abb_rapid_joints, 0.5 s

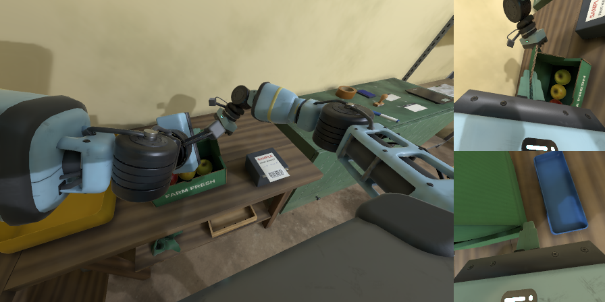R joints 110 27 -91 54 124 -65 -72, 663 -129 86, 3 64 -77, 100 -3 1, 0. L joints 145 15 -111 123 37 -64 29, 508 -58 253, 78 -41 -47, -52 0 -86, 2. Torso joints 397. Base. Head -20 46. Camera 193 -28 503, 65 -24 -72, -34 -94 0
T_ROB_R: MoveAbsJ [109.8,27.0,-90.6,54.2,124.5,-65.3,-71.7], vmax, fine, tool0;
T_ROB_R: g_MoveTo 0.0;
T_ROB_L: MoveAbsJ [144.6,15.3,-110.6,123.0,37.1,-63.6,28.5], vmax, fine, tool0;
T_ROB_L: g_MoveTo 2.4;
Set_torso [397.2];
Set_base [0.0,0.0,0.0];
Set_head [-20.2,45.8];

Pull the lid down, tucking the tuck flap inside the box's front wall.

T_ROB_R: MoveAbsJ [110.1,27.2,-90.6,54.6,124.4,-65.3,-71.4], vmax, fine, tool0;
T_ROB_R: g_MoveTo 0.2;
T_ROB_L: MoveAbsJ [139.5,8.8,-120.3,126.8,8.1,-82.4,36.6], vmax, fine, tool0;
T_ROB_L: g_MoveTo 3.5;
Set_torso [395.6];
Set_base [-0.1,0.0,0.0];
